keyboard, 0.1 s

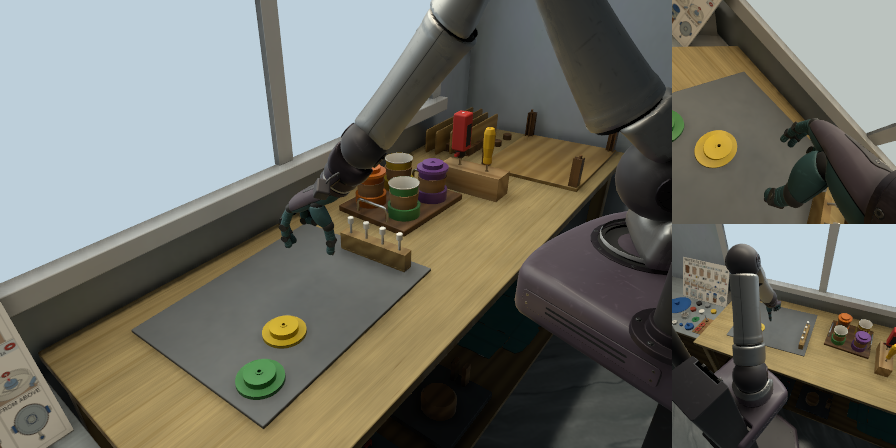R -77 489 797, 0 100 0, -89 0 45, 72, tips 15 3 124, 24 90 125, 6 90 125, -10 40 66, -22 39 60. Base. Camera 645, -3 49 87, 100 5 0

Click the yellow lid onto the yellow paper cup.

> a11 f13 s16 q1 x1
